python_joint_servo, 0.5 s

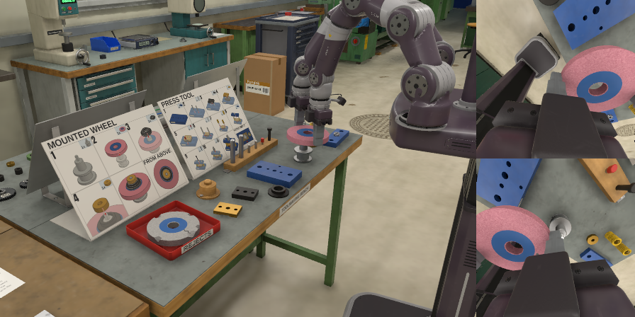R joints -14 37 28 83 -1 30 -26, 482 -85 150, 3 0 -100, 65 -76 2, 0. L joints -26 28 31 101 -1 22 67, 373 39 149, -3 2 -100, 64 -76 -3, 0. Torso joints 851. Base. Camera 41 1392 711, 39 -82 -42, -91 -42 0
right.servo_j([-0.245, 0.649, 0.492, 1.445, -0.016, 0.529, -0.446])
right.gripper.move(0.000)
left.servo_j([-0.452, 0.488, 0.548, 1.759, -0.012, 0.380, 1.163])
left.gripper.move(0.000)
torso.move(0.851)
base.move(0.000, 0.000, 0.000)

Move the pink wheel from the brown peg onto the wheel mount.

right.servo_j([-0.068, 0.734, 0.454, 1.353, 0.005, 0.590, -0.641])
left.servo_j([-0.583, 0.672, 0.448, 1.510, -0.004, 0.516, 1.287])
